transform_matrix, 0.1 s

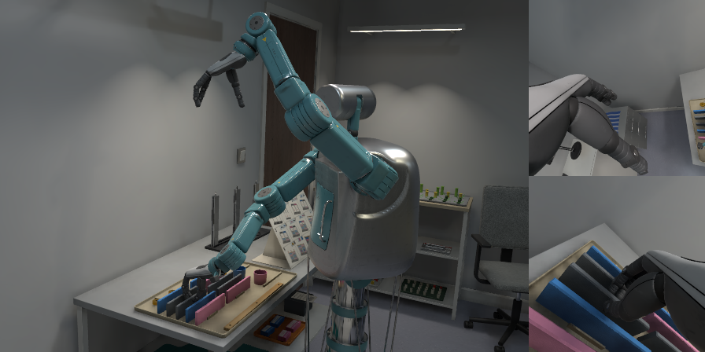R 549 -11 51, 18 -12 -98, 79 -58 21, 12, tips 15 34 124, 21 61 125, 4 61 125. L 478 184 705, 0 0 -100, -100 0 0, 96, tips 15 12 123, 21 -106 124, 4 -106 125. Base. Camera 555 1475 750, -16 -97 -18, -99 15 4
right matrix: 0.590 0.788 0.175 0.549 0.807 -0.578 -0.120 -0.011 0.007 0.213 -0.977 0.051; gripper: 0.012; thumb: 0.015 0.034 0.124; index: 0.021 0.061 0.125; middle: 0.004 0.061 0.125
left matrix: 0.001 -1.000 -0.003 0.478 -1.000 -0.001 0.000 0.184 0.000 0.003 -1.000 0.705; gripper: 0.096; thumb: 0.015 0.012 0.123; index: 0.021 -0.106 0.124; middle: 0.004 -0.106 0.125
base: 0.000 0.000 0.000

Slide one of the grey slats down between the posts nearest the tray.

right matrix: 0.590 0.788 0.176 0.549 0.807 -0.578 -0.120 -0.011 0.007 0.212 -0.977 0.051; gripper: 0.000; thumb: 0.018 0.049 0.119; index: 0.021 0.053 0.122; middle: 0.004 0.053 0.122
